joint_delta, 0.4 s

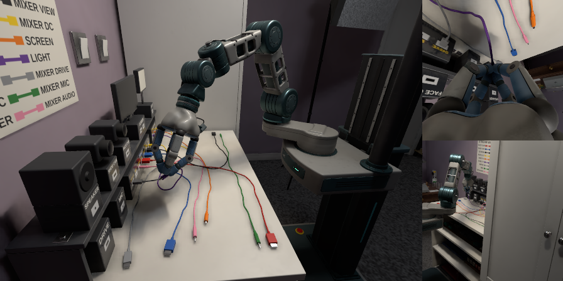R joints 38 -71 23 94 -10 32 -54, 615 231 141, 34 40 -85, -14 92 37, 0, tips 0 -10 159, 12 0 159, 0 7 157, -9 0 158. Torso joints 542. Base. Camera 553 721 430, -10 -91 -40, -99 10 1

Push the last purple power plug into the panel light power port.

R568469402606580495568500t500538469i450500450m500454453r548500451 B500500500
